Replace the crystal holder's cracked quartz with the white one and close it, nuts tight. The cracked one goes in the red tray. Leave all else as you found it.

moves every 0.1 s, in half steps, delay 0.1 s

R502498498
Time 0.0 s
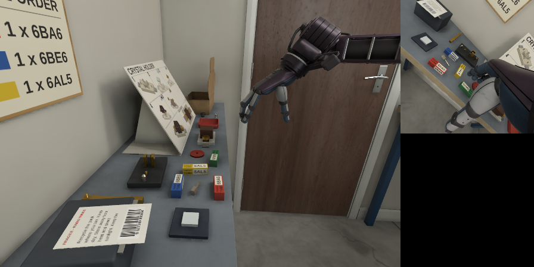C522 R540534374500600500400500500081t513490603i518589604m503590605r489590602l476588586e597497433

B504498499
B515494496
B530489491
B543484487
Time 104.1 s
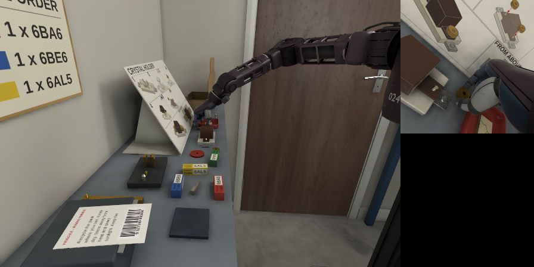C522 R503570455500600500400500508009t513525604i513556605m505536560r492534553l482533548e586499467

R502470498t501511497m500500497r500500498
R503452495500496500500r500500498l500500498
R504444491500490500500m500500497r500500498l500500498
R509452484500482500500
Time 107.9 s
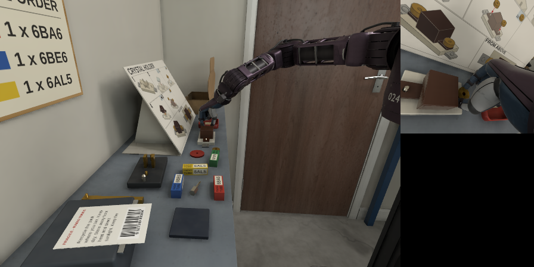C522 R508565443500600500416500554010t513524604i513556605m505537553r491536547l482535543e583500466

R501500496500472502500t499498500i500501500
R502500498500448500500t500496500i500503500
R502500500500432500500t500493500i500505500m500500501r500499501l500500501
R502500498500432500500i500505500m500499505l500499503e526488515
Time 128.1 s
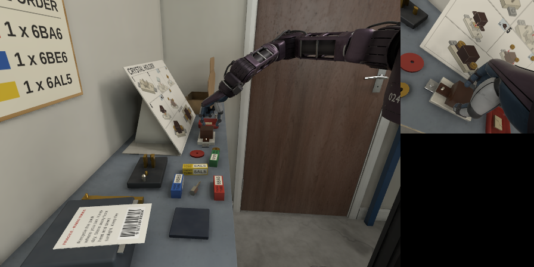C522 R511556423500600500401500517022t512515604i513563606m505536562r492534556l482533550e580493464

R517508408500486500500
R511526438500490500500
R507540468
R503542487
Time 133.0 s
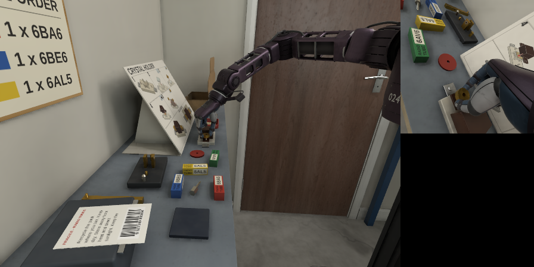C522 R506564422500600500412500452011t513522604i513553605m506537553r492535547l482535543e579493463

R502500498
R502502498
R502504498
R502506498
R502506500
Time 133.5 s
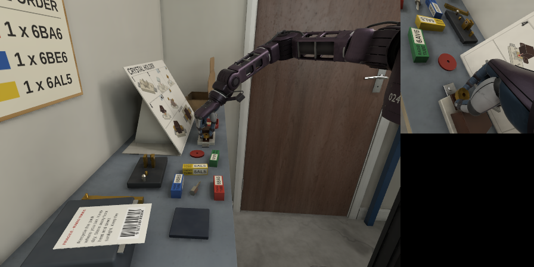C522 R506564422500600500412500452011t513522604i513553606m506537553r492535547l482535543e579493463

R502506500500504500500
R502506500502528500500
R502504500502552500500
R502500498500572500500
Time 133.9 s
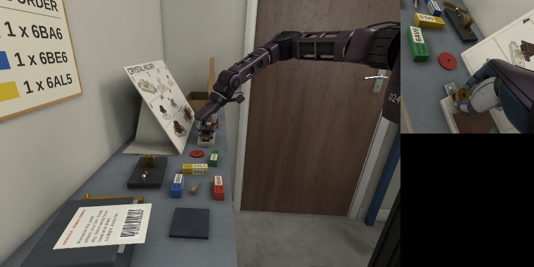C522 R506565422501600500408501462010t513522604i513553606m506537553r492535547l482535543e579493463

R502500498500588502500
R500500500500600502500
R500500498500604502500
R500498498500592502500
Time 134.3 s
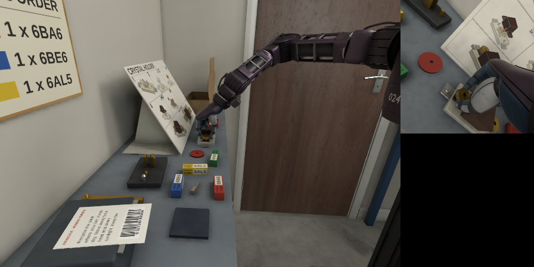C522 R506565422501600500402501519010t512522604i513553606m506537553r492535547l482535543e575497460

R502496498500558502500
R502494500
R502494500
hold
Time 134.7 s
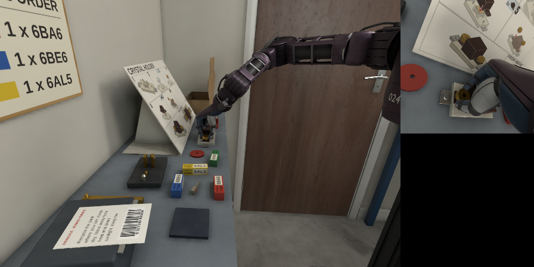C522 R506565422500600500414500551011t512522604i513553606m506537553r492535547l482535543e572499457

hold
R502498498t501508498i501492498r500501500
R502500498500496500500t500502500i500498500r500501500
R502500500500476500500t500499500i500502500r500499500
R502500500502452500500t500497500i500504500r500499500e525488523
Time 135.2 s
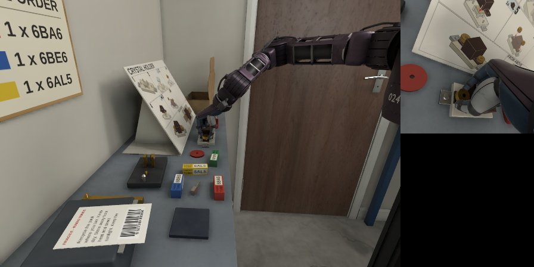C522 R506565422500600500413500549012t512521605i513553606m506537553r492536547l482535543e572499458

R502500500502436500500t500494500i500508500m500500501r500499501l500500501
R502498500500436500500t500494500i500508500m500500502r500499503l501498502
R504500509498456500500t500497500i500505500m500499506l500498505
R504502518t500501500m500499506r500499506l500499503
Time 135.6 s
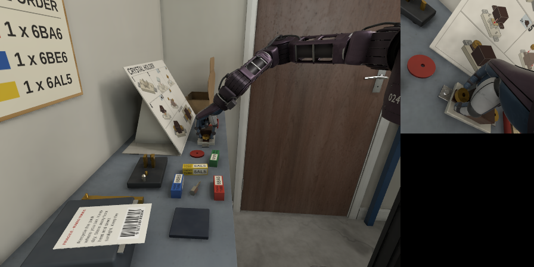C522 R506565423500600500401500512022t512515605i513561606m506537554r492534549l482534544e578497462

R487502515500496500500m500499506l500500502
R472500504m500500504l500500501
R474500485l500500501
R489500470t500503500r500500501l500500501
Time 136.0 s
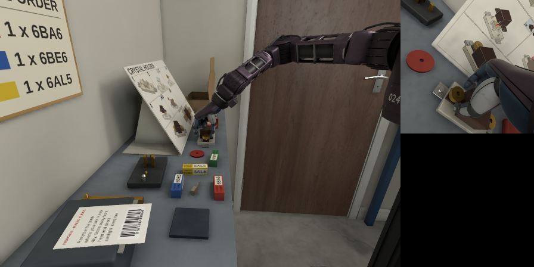C522 R503565425500600500400500508024t512513605i513562606m506536561r492533554l482533547e576497461

R486500464t503507499l500500501
R479498461t506509499l501500502
R501498465t508512499
R533498471t508518499e508496507
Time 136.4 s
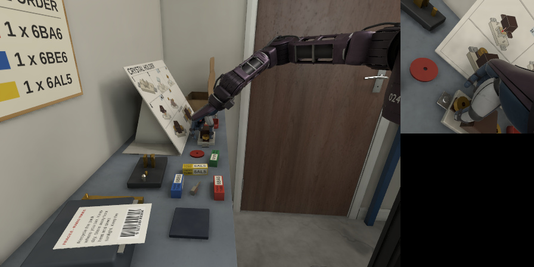C522 R501565420500600500400500508030t510507605i513562606m506536562r492533555l482533549e573498458

R560500491t503513499
R560498505t500501500
R534498517t498496501
R503498524
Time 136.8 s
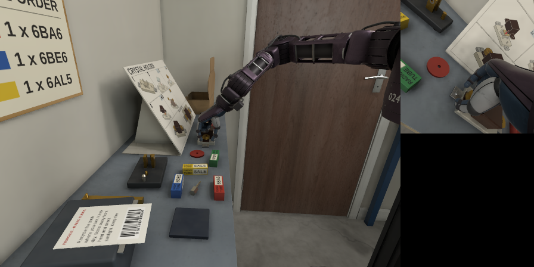C522 R510566418500600500400500508015t515522604i513562606m506536562r492533555l482533550e578497462

R495500532i499498499
R500500537i498497499
R495500532
R477500517i499493499
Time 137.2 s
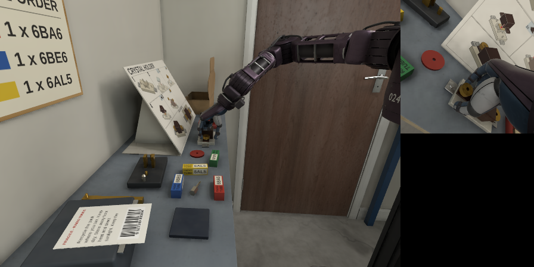C522 R509566424500600500400500508021t513518605i512566606m506536562r492533555l482533550e581497464

R462498504
R456498495i500499500
R472498483e476492483
R488498472i501501501
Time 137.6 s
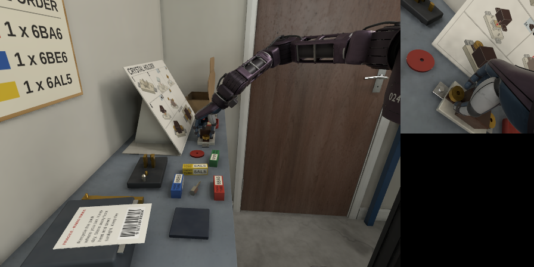C522 R503566425500600500400500508022t512513605i512560605m506536562r492533555l482533550e576497461

R486498464
R479498461t505507499i500501500
R500498463t508511500
R533498471t509517499
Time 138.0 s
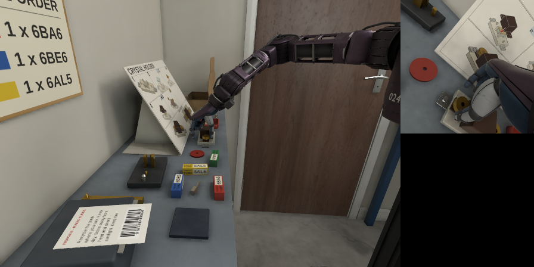C522 R501565420500600500400500508031t509506605i513561606m506536562r492533555l482533550e572497458

R559500489t504515499
R560500505t500502500
R534498517t498497501
R503500524
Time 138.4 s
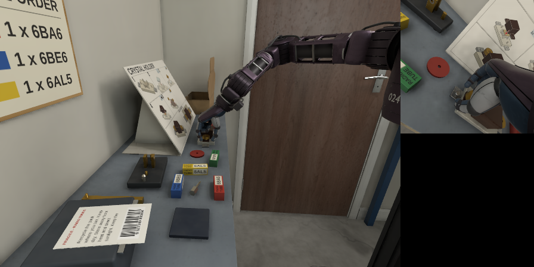C522 R510566418500600500400500508015t515521604i512562605m506536562r492533555l482533550e578498462

R495500532i500498500
R498500539t499498500
R495500532i499496500
R479498519i499493499e491492494
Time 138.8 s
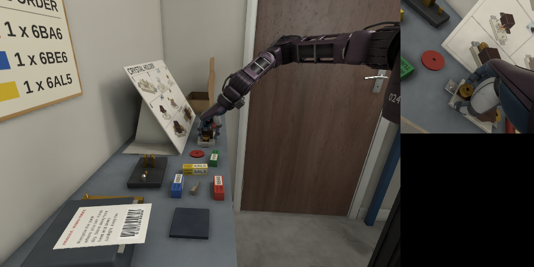C522 R509566424500600500400500508021t513518605i513566606m506536562r492533555l482533550e581497464

R462498502
R456498495i500500499
R472500483i500501500
R490498471t500502500
